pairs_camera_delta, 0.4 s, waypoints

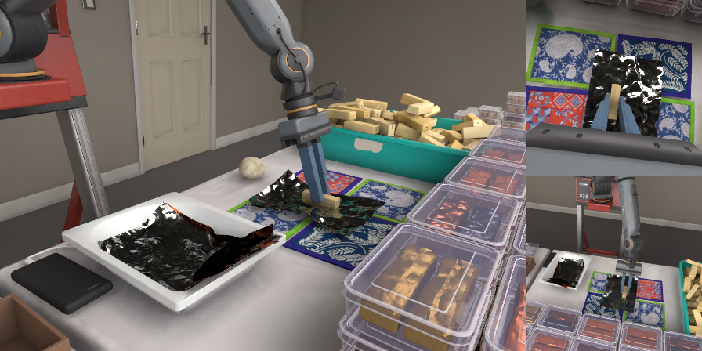R 120 40 858, 23 96 15, -58 26 -77, 19. Camera 352, 4 -94 -34

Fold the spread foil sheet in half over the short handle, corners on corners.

position x=+0 y=+0 z=+0 rotation rx=-0.5 ry=+0.0 rz=-0.1 grip=+15
